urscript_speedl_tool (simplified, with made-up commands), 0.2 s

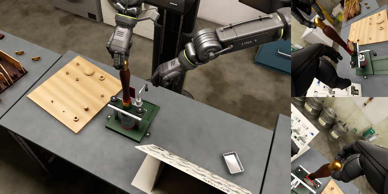R -56 588 562, 0 100 0, -37 0 -93, 25, tips 11 21 104, 20 58 105, 5 58 105, -8 36 47, -18 35 43. L 82 663 546, -1 100 0, 100 1 6, 50, tips 12 -8 104, 20 -70 106, 5 -71 105, -8 -34 56, -18 -33 50. Base. Camera 985, 2 81 59, 100 -2 0

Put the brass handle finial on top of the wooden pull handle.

right: speedl(in_tool([0.000, 0.000, 0.000, 0.00, 0.00, 0.00]), a=5)
right: rq_move(120)
right: set_thumb([0.005, -0.048, 0.000])
right: set_index([0.000, 0.048, 0.000])
right: set_middle([0.000, 0.049, 0.000])
right: set_ring([0.000, -0.002, 0.020])
right: set_little([0.002, -0.006, 0.007])
left: speedl(in_tool([0.000, 0.000, 0.000, 0.00, 0.00, 0.00]), a=5)
left: rq_move(98)
left: set_thumb([0.000, 0.000, 0.000])
left: set_index([0.000, 0.000, 0.000])
left: set_middle([0.000, 0.000, 0.000])
left: set_ring([0.000, 0.000, 0.000])
left: set_little([0.000, 0.000, 0.000])
set_base([0.000, 0.000, 0.00])
